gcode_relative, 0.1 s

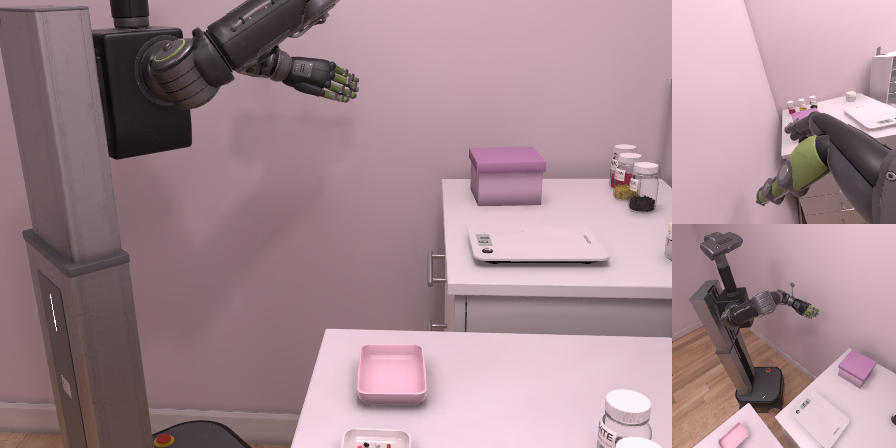R 513 23 384, 78 32 -54, 41 -91 6, 83, tips 16 -2 113, 25 100 110, 7 102 114, -11 102 110, -29 98 91. Camera -473 -1260 605, 57 75 -32, 79 -61 -3

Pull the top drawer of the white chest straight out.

G91 G1 X-1.2 Y-8.6 Z-8.4 A-1.6 B1.2 C0.5 S81.4
M100 (thumb) 0.0 3.5 0.0
M100 (index) 0.0 -3.5 1.0
M100 (middle) 0.0 -3.5 0.0
M100 (ring) 0.0 -4.0 1.0
M100 (little) 0.5 -3.0 2.0
